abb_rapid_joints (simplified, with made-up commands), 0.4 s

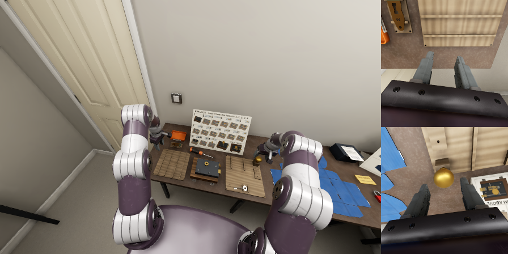R joints 17 48 27 61 6 34 -23, 575 -336 1014, 18 0 -98, -2 100 0, 60. L joints 19 49 8 86 0 37 61, 498 342 1031, 0 0 -100, -98 17 0, 43. Torso joints 867. Base. Camera 24 18 1746, 69 15 -71, 22 -98 0
T_ROB_R: MoveAbsJ [17.5,48.1,26.7,60.9,6.0,34.4,-23.3], v10, fine, tool0;
T_ROB_R: g_MoveTo 60.4;
T_ROB_L: MoveAbsJ [19.3,49.0,8.0,86.2,-0.2,36.8,60.8], v10, fine, tool0;
T_ROB_L: g_MoveTo 42.7;
Set_torso [867.1];
Set_base [0.0,0.0,0.0];

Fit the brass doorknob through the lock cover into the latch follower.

T_ROB_R: MoveAbsJ [17.5,51.6,27.0,59.0,6.3,32.5,-23.7], v80, fine, tool0;
T_ROB_L: MoveAbsJ [19.3,49.0,8.0,86.2,-0.3,36.8,61.0], v10, fine, tool0;
